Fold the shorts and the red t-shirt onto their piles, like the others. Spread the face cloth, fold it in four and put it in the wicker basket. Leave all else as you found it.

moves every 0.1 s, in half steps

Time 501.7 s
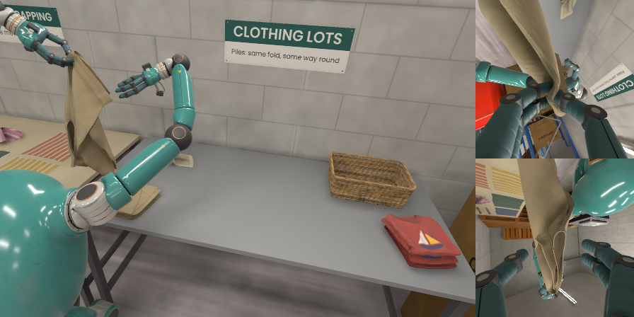C531 R398581500412534468534500406078t500452646i512547646m488547647e454610463 L361555493577562514520455587000t500505645i512489647m488489646e274580490

hold
hold
hold
hold
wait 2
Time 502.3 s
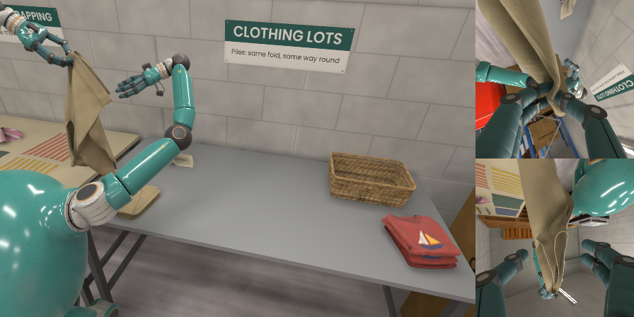C531 R398581500412534468534500406078t500452646i512547646m488547647e454610463 L361555493577562514520455587000t500505645i512489647m488489646e274580490

hold
hold
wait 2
R492502498
R485504495
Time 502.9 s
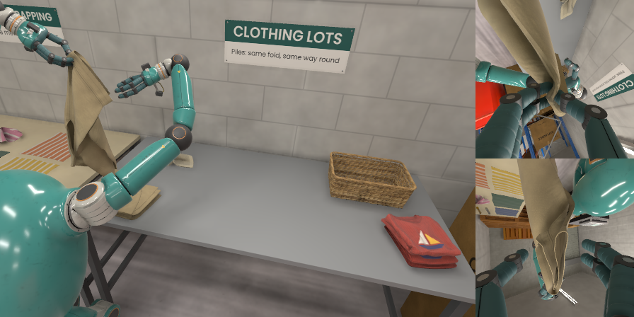C531 R396581500412534468534500406078t500452646i512547646m488547647e454610463 L361555493577562514520455587000t500505645i512489647m488489646e274580490

R479506493
R473508492
R469510490
R469510490
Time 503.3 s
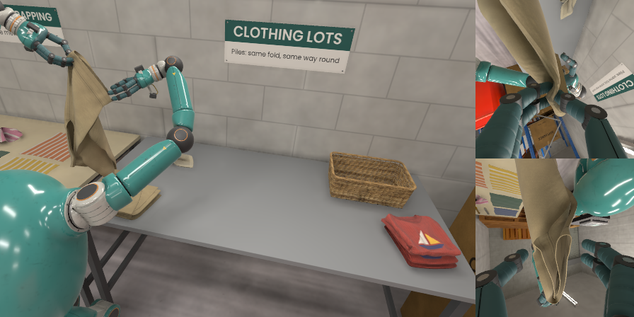C531 R390583498412534468534500406078t500452646i512547646m488547647e455612463 L361555493577562514520455587000t500505645i512489647m488489646e274580490

R469510490
R469510490
R474508490
R479508493
